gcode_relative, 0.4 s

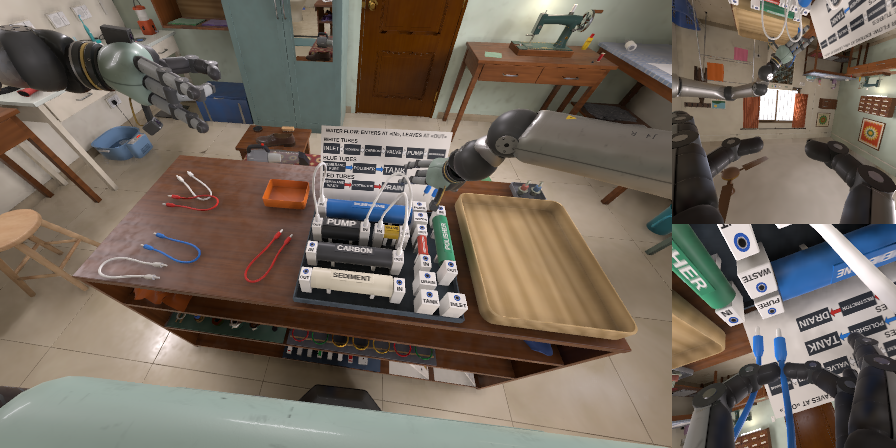R 693 -207 1002, 62 5 -79, 18 96 21, 2, tips 0 -12 129, 23 78 145, 0 7 130, -23 77 145. L 535 238 1313, 23 -96 -17, 97 23 -1, 42, tips 0 31 129, 23 -100 132, 0 -29 131, -23 -100 131. Base. Head 6 50. Camera 131 9 1475, 63 6 -77, 10 -100 0

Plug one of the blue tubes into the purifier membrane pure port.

T1 G91 G1 X0.4 Y-0.2 Z-3.0 A0.0 B0.0 C0.0 S0.0
T1 M100 (thumb) 0.0 -1.8 0.9
T1 M100 (index) 0.0 -1.1 0.1
T1 M100 (middle) 0.0 1.8 1.8
T2 G91 G1 X0.0 Y0.0 Z0.0 A0.0 B0.0 C0.0 S41.9
